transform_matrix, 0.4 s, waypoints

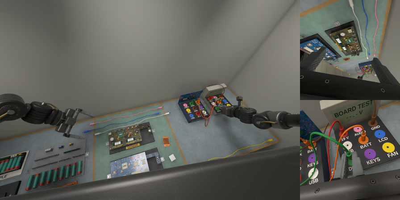R 497 -598 83, 74 -1 -67, -1 -100 0, 11. L 420 290 204, 0 -57 -82, 90 -35 24, 110. Base. Head -9 53. Camera 124 -11 765, 60 -9 -80, -15 -99 0
right matrix: 0.668 -0.010 0.744 0.497 -0.008 -1.000 -0.007 -0.598 0.744 -0.001 -0.668 0.083; gripper: 0.011
left matrix: 0.426 0.905 0.000 0.420 0.742 -0.349 -0.573 0.290 -0.519 0.243 -0.820 0.204; gripper: 0.110
base: 0.000 0.000 0.000
head: -0.148 0.921

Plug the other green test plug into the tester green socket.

right matrix: 0.649 -0.010 0.760 0.499 0.002 -1.000 -0.015 -0.599 0.760 0.011 -0.649 0.081; gripper: 0.000
left matrix: 0.426 0.905 0.000 0.420 0.741 -0.349 -0.573 0.290 -0.519 0.244 -0.819 0.204
